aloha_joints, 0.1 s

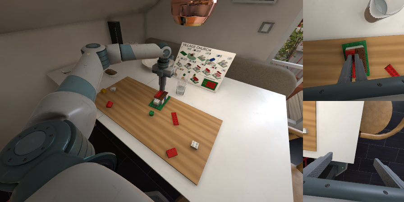R joints 136 60 -106 125 -58 98 -116, 420 -310 331, 0 0 -100, 0 -100 0, 128. L joints 92 52 -94 87 92 -85 40, 663 389 92, 2 -2 -100, 9 -100 3, 8. Torso joints 597. Base. Head 38 43. Camera 120 52 577, 57 45 -69, 62 -78 0
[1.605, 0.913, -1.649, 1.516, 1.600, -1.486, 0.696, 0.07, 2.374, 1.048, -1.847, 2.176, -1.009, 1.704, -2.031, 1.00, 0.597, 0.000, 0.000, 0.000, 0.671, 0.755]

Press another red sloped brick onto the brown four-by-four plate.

[1.585, 0.915, -1.652, 1.516, 1.590, -1.465, 0.695, 0.00, 2.373, 1.046, -1.847, 2.174, -1.009, 1.703, -2.032, 1.00, 0.596, 0.000, 0.000, 0.000, 0.670, 0.755]
